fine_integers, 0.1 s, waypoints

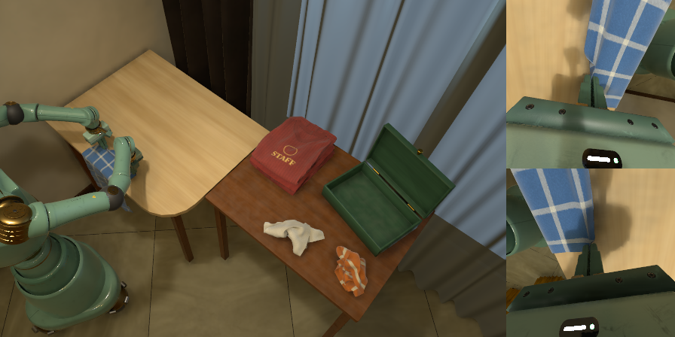R 527 -84 42, 0 7 -100, 100 0 0, 2. L 526 127 41, 0 -7 -100, -100 0 0, 2. Base. Camera 124 -1120 1615, 41 34 -84, 66 -75 2
52676,-8402,4208,-21794,-21894,-806,186,52623,12682,4138,21870,-21850,758,239,0,0,0

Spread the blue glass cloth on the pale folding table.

52636,-8525,4208,-21813,-21906,-754,0,52575,12710,4131,21868,-21867,718,53,1742,0,0
